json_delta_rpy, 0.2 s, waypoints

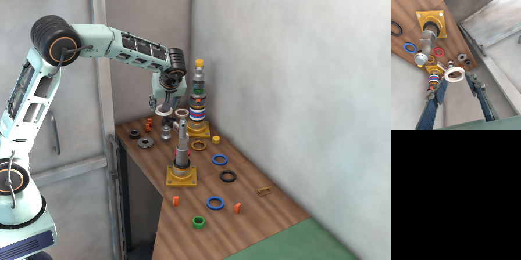R 560 149 253, 18 53 -83, -95 32 0, 55. Base. Camera -77 -1026 1092, 45 69 -57, 85 -52 4

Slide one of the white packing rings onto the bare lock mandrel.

{"arm": {"position": {"x": 16.3, "y": -74.0, "z": 57.2}, "rotation": {"roll": 0.3, "pitch": -0.3, "yaw": 5.6}, "grip": 0.33}, "base": {"forward": 0.4, "left": 0.1, "turn_left": 0.0}}
